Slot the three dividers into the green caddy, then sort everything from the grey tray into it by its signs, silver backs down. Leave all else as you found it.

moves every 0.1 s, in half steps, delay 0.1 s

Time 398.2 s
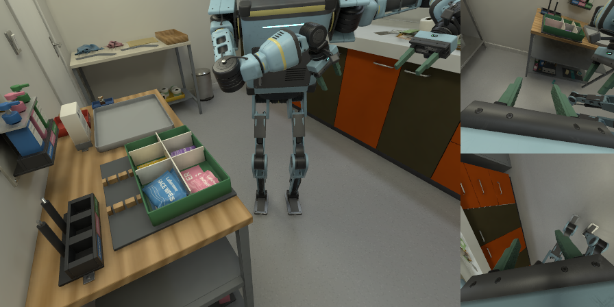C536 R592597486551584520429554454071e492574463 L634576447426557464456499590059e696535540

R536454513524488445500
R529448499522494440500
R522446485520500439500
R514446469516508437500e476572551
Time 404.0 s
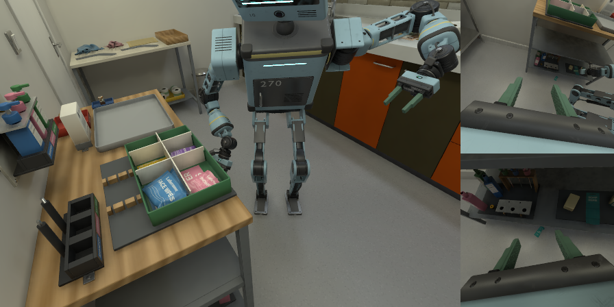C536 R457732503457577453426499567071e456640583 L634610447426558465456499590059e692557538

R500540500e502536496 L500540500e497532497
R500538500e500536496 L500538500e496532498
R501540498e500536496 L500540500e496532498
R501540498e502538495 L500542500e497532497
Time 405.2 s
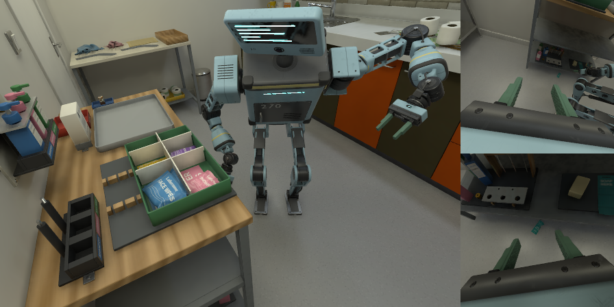C536 R457759503457577453426500567071e456665581 L634636446426558465456499590059e690579537

R500530500e496534498 L500532500e492534503
R499522497e494526499 L500522500e491530505
R499514497497500501500e496518498 L500514500498500499500e494520504
Re500508500
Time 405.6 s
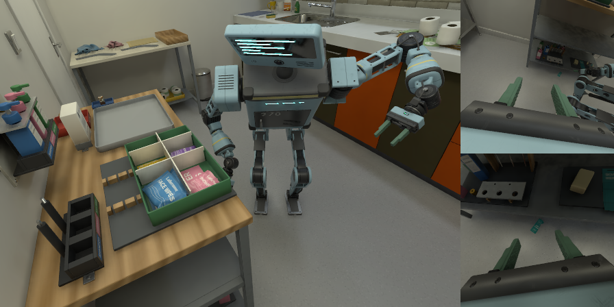C536 R457765502457577453426500567071e455672580 L634643446426558465456499590059e688586537

R500502500
hold
hold
hold
R500508500 L500508500
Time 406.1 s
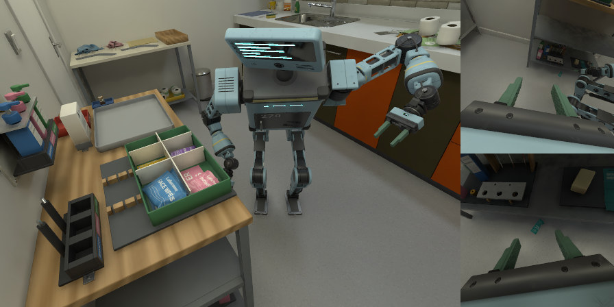C536 R457766502457576452426500567071e455673580 L634644447427558464456499590059e687587538

R501520503e499516497 L500520500e499516497
R501534503503500499500e499528497 L500534500e495530498
R499544502e500538496 L499544497502500501500e493538497
R500550500e503542493 L499552497e494542493
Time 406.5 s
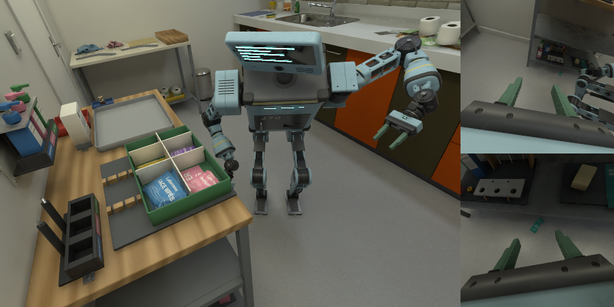C536 R457771503457577453426500567071e456676580 L634648446427558464456499590059e687591537

R500548500e503542493 L500550500e495542498
R500544500e502538495 L502544501e493540501
R500540500e502536496 L500540500e493538501
R500536500e499534497 L500536500e491536500
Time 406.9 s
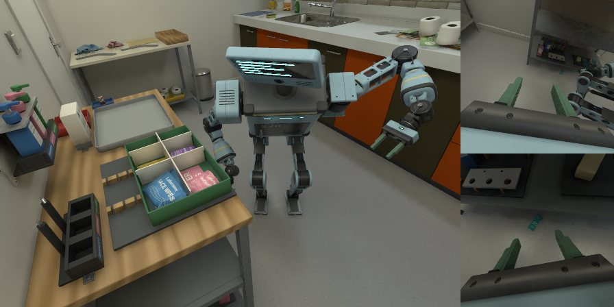C536 R457781503457577453426499567071e456685578 L634659446426558465456499590059e686600537

R500536500e499534497 L500536500e491538500
R500540500e502536496 L500540500e493540501
R501538498e502536495 L500538500e493538501
R499536497e502534496 L500534500e493536501
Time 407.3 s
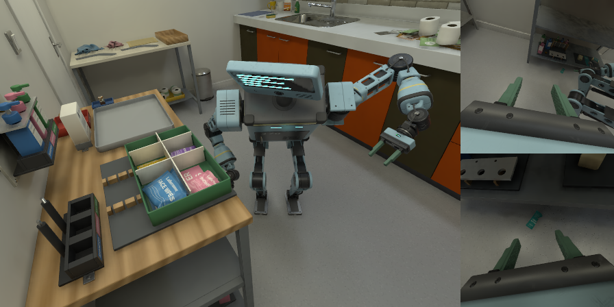C536 R457790503457577453426500567071e456693578 L634667446426558465456499590059e684608537

R499538497e504534495 L500536500e493538501
R501540498e504534495 L499540502e495538502
R501538498497500501500e505534493 L499538502497500501500e495534502
R500532500e504528495 L500532500e497530503
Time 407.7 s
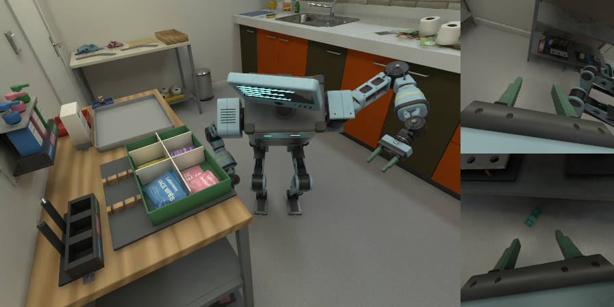C536 R457798502457577453426500567071e457701577 L634676446426558465456499590059e683617537

R499524502e503522499 L502524501500500500500e497524501
R499514502e504512502 L501512503e497512501
hold
L500502500
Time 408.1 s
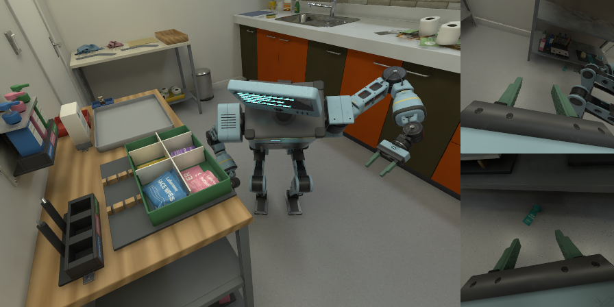C536 R457804502457576452426500567071e458705576 L634681447426557464456499590059e682622538

hold
hold
R497514486500500500496
R495530472497502501489
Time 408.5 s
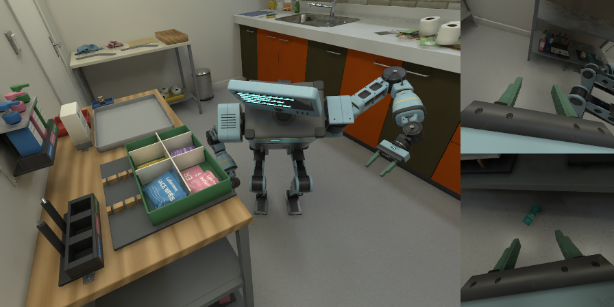C536 R457804502457576452426500567071e458705576 L634681447426557464456499590059e682622538

R491548457497502503500
R489560445496502505492
R488568438495502507500
R487568440496500505497
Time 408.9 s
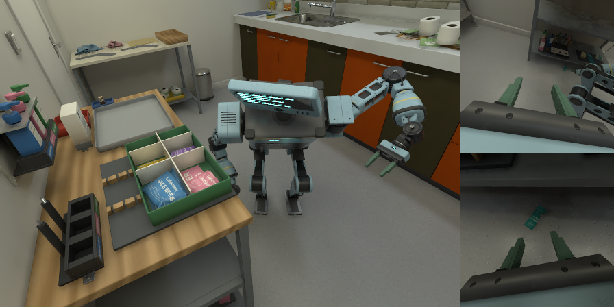C536 R455814493454574451427500568052e462715568 L634681447426557464456499590059e682622538

R488560449497500503500
R488550462
R489540475497500501500
R489528484
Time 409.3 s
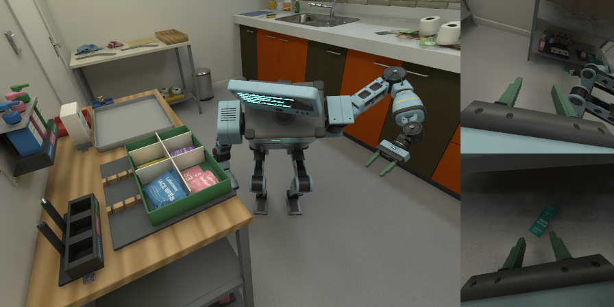C536 R452827482452571449427500569049e466726554 L634681447426557464456499590059e682622538

R494514493
hold
hold
hold
hold
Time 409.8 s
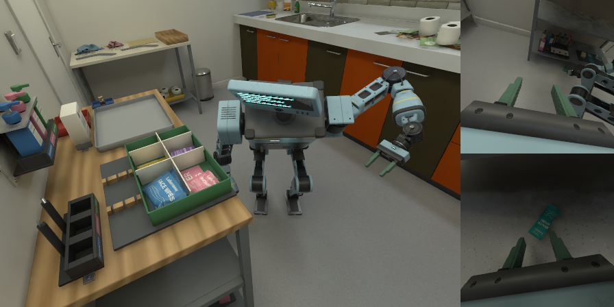C536 R450831480452571448427500569049e467728550 L634681447426557464456499590059e682622538

R487510490
R476522481
R475528478
R479528482
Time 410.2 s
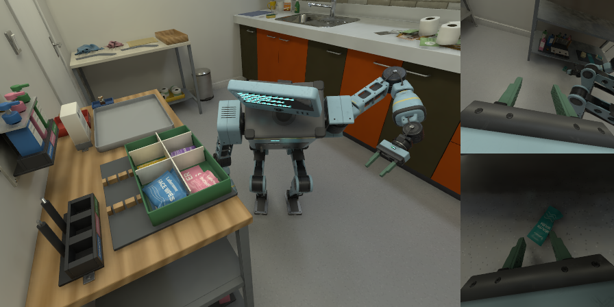C536 R447834477451571448427500569049e467729547 L634681447426557464456499590059e682622538

R488524488
R493518495
R498514499
R498516499501500498500
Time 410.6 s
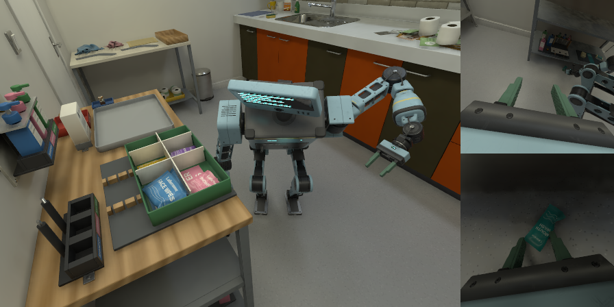C536 R445838475451570448427500569048e467731540 L634681447426557464456499590059e682622538

R498518499
hold
hold
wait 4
R498514499
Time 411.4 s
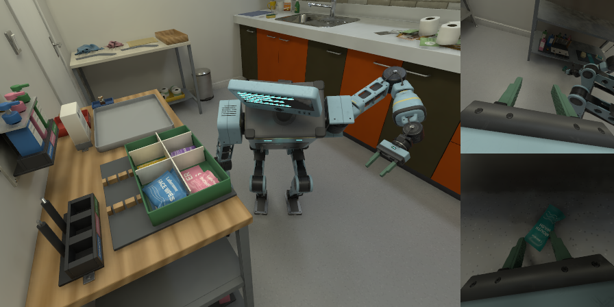C536 R445838475450570448427499569048e467731540 L634681447426557464456499590059e682622538

R498510499
R498506499
R498502499502500496460
R498502499501500498460
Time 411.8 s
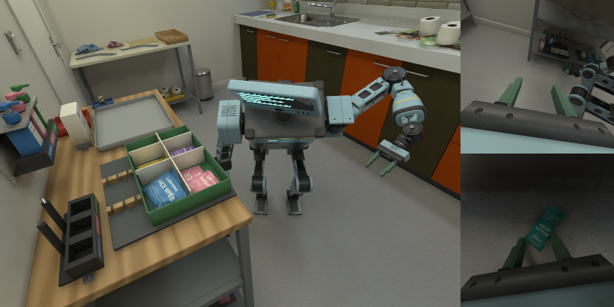C536 R445838475451570449427499569048e467731540 L634681447426557464456499590059e682622538

R501502498501500498460
hold
hold
hold
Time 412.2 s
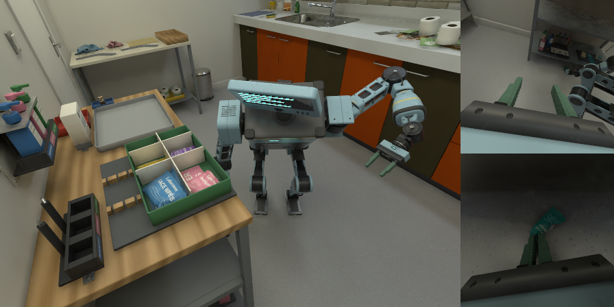C536 R444838475451571449427499569002e467731540 L634681447426557464456499590059e682622538

hold
hold
hold
hold
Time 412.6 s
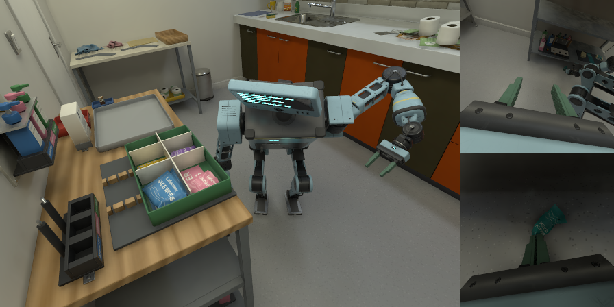C536 R444838475452571449427500569002e467731540 L634681447426557464456499590059e682622538

hold
hold
hold
hold
